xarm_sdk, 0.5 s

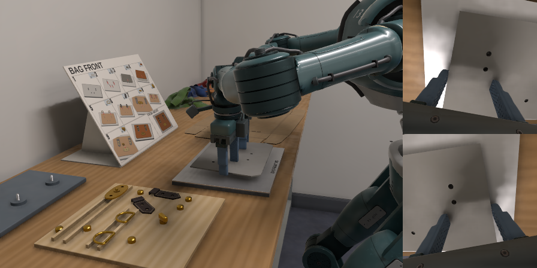R 388 -23 45, -2 10 -99, 10 -99 -10, 67. L 390 151 44, -2 -10 -100, -10 -99 10, 67. Base. Camera 196 990 371, 29 -92 -28, -95 -30 -1
right.set_servo_cartesian([388.1, -23.2, 45.3, -174.1, 0.8, 6.1])
right.set_gripper_position(521)
left.set_servo_cartesian([390.0, 151.2, 44.3, 174.3, 0.4, -6.0])
left.set_gripper_position(521)
base.move(0.0, 0.0, 0.0)

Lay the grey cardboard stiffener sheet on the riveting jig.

right.set_servo_cartesian([387.0, -19.0, 40.0, -172.7, 1.2, 6.0])
right.set_gripper_position(510)
left.set_servo_cartesian([390.7, 145.7, 39.6, 173.2, 0.4, -6.5])
left.set_gripper_position(510)
base.move(0.0, -0.1, 0.0)
